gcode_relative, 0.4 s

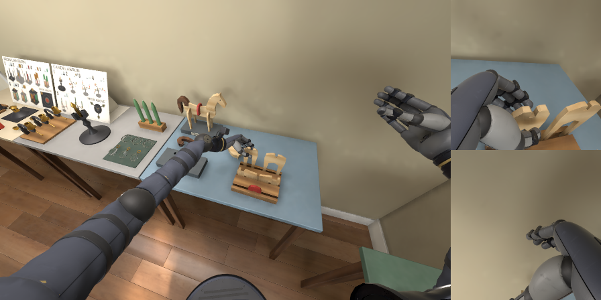R 422 -375 492, 68 71 15, 73 -68 -9, 96, tips 15 -12 123, 21 106 124, 4 106 125, -13 107 122, -28 104 102. L 615 -157 132, -33 -75 -57, -91 41 0, 28, tips 15 -25 125, 21 -68 126, 4 -68 125, -12 -69 122, -28 -71 109. Base. Camera 129 -7 691, 67 -6 -74, -8 -100 0

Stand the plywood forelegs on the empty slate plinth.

T2 G91 G1 X0.0 Y0.0 Z0.0 A0.0 B0.0 C0.0 S4.3
T2 M100 (thumb) 1.4 -15.9 -0.9
T2 M100 (index) 0.3 9.8 -1.2
T2 M100 (middle) -0.3 9.6 0.4
T2 M100 (ring) -0.3 9.6 0.4
